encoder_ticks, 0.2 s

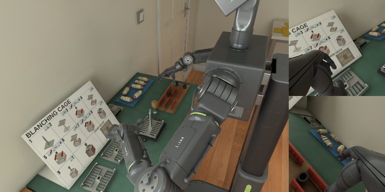R joints -16 62 -4 106 65 -33 0, 446 -359 80, 11 16 -98, 96 24 15, 81, tips 13 -11 103, 20 89 104, 5 90 105, -9 34 55, -18 33 50. L joints 22 70 -51 123 35 -34 59, 448 203 130, 7 -36 -93, -98 17 -14, 18, tips 14 -18 91, 14 -61 92, 5 -36 62, -8 -34 55, -18 -33 50. Torso joints 849. Base. Camera 15 759 855, 38 -71 -59, -90 -44 -5
1869,2751,2000,3256,2788,1668,2043,81,13,-11,103,20,89,104,5,90,105,-9,34,55,-18,33,50,2300,2839,1471,3447,2443,1659,2718,18,14,-18,91,14,-61,92,5,-36,62,-8,-34,55,-18,-33,50,849,0,0,2048

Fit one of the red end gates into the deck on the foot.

1828,2755,2072,3233,2801,1596,2185,81,13,-10,103,20,89,104,5,90,105,-9,34,55,-18,33,50,2300,2839,1471,3447,2443,1658,2718,19,14,-18,91,14,-61,92,5,-37,62,-8,-33,54,-18,-33,50,849,0,0,2048
